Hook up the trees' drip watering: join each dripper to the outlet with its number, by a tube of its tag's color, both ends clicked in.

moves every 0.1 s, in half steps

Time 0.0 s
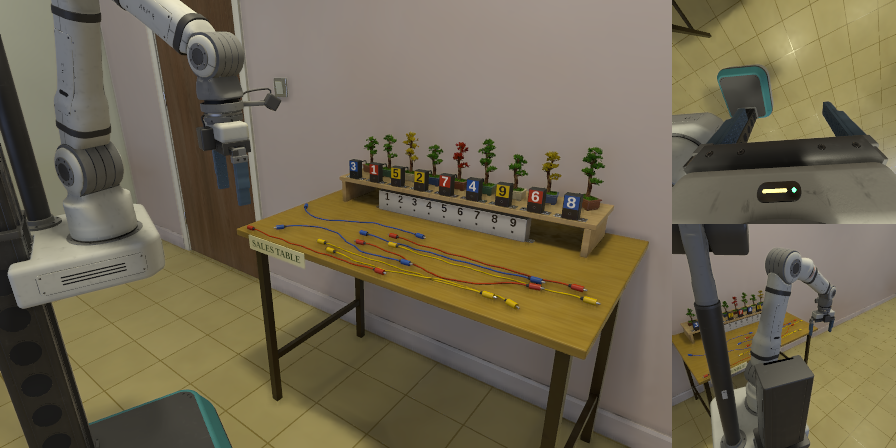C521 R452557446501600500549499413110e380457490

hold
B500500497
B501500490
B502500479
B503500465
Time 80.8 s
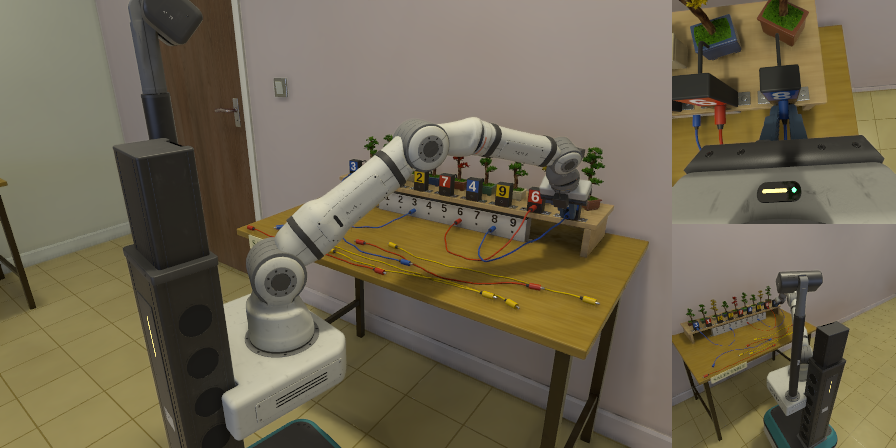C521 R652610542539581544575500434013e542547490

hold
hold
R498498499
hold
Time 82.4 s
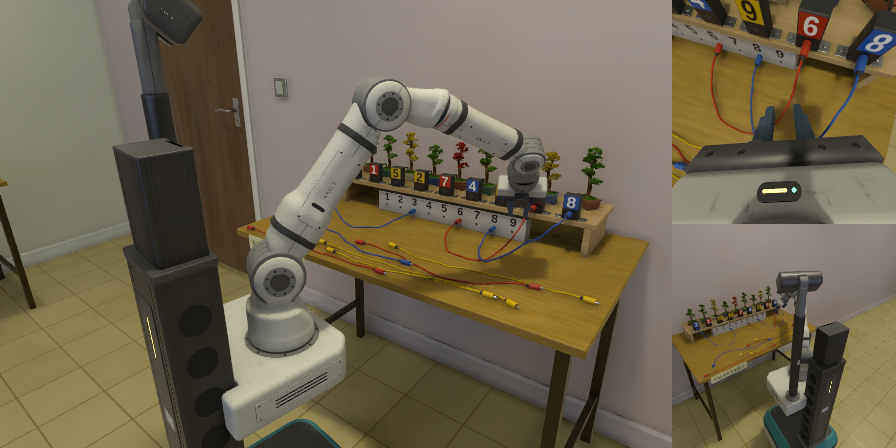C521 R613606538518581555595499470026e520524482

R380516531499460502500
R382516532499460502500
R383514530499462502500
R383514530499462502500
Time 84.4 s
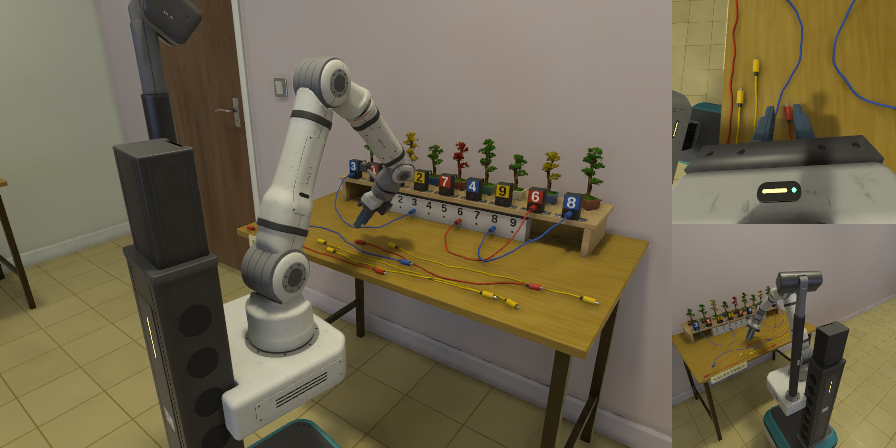C521 R512623572454582534559500580026e491514498

hold
hold
R501500498500500500500
hold
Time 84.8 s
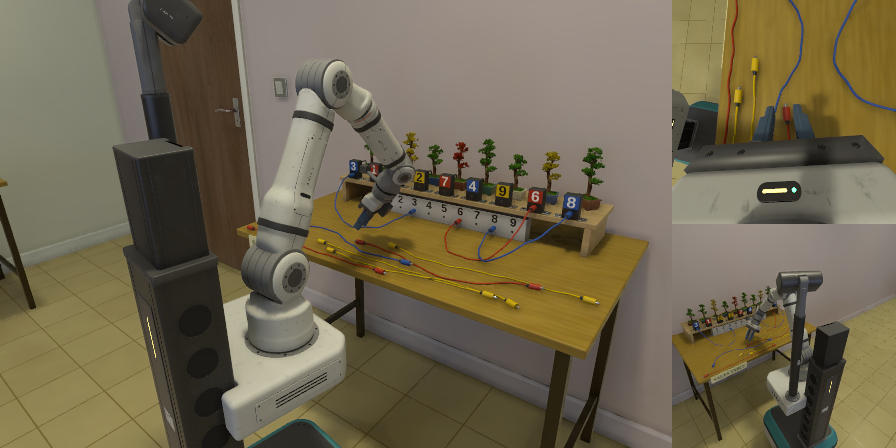C521 R512624573454582534559500581026e492515500

R500502500
R502506501
R502516501500498500500
R504534502
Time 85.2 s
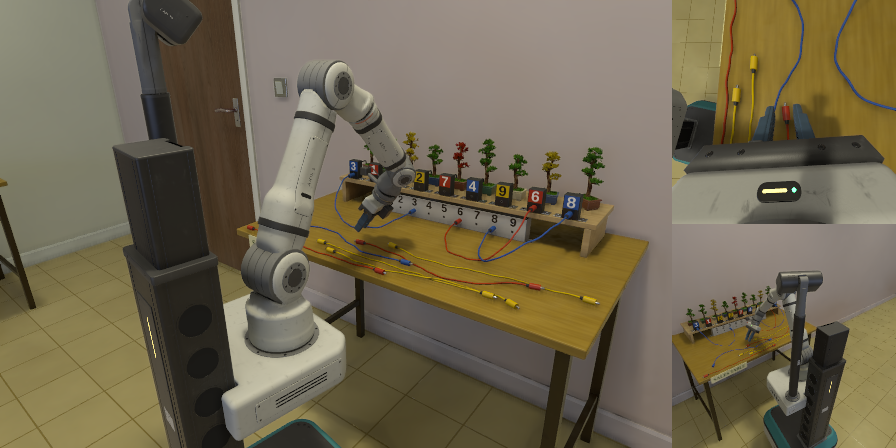C521 R513626573453582533558500582026e493516500

R504546500500496500500
R504548500
R503542499
R500532500
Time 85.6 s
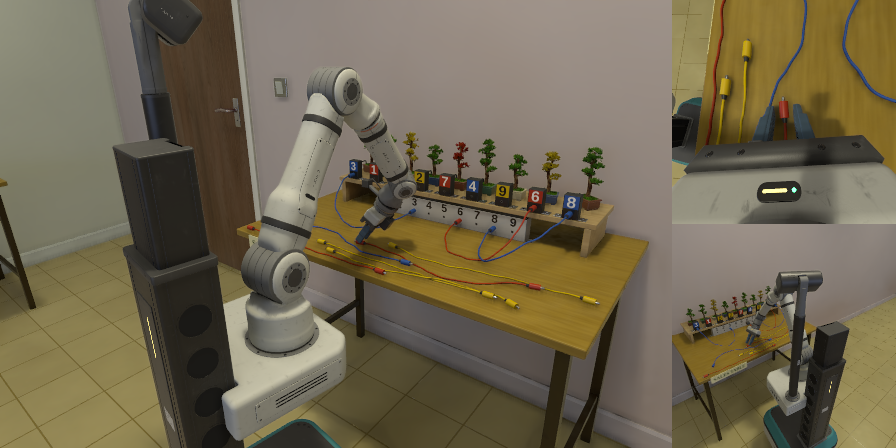C521 R513635573453582532557500582026e498519505

R500522500
R500512500
hold
hold
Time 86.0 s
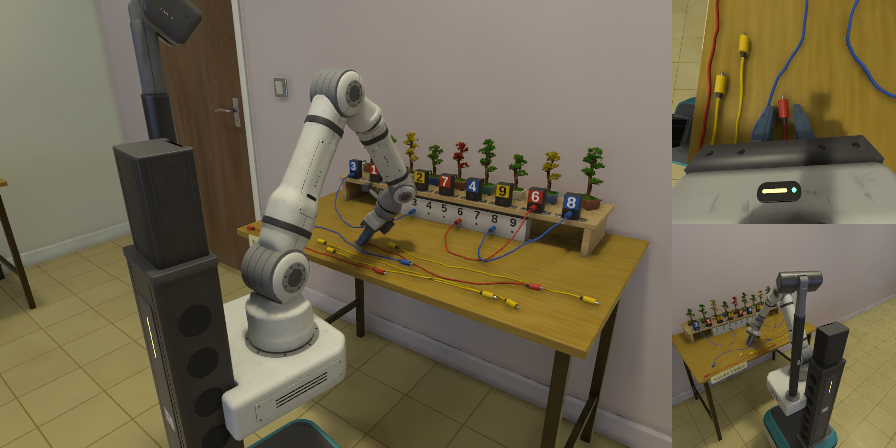C521 R513638573453582533557500582026e499521507

R500500500500500500474
hold
hold
hold
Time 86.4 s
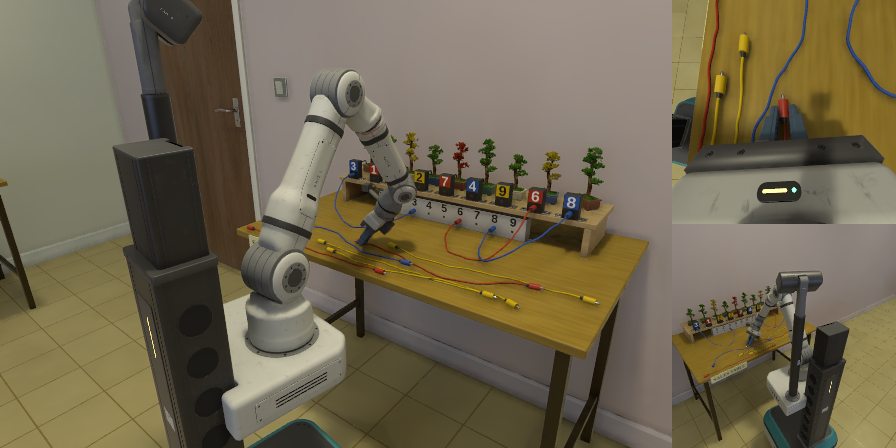C521 R513638573453582533557500582014e499521507

hold
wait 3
R500486500500502500500
R500470500500504500500
R501442507500510500500
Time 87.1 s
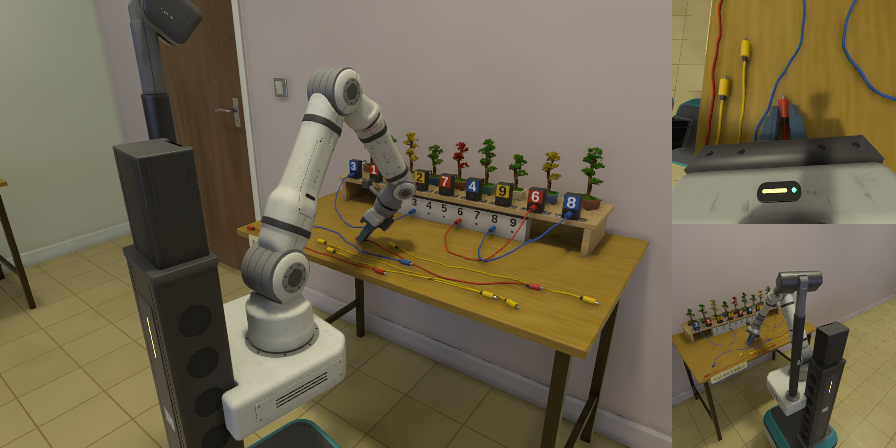C521 R513634573454582533558500581013e498520505

R504424515500518500500
R507418527500530500500
R509424537500538500500
R511434544500540500500
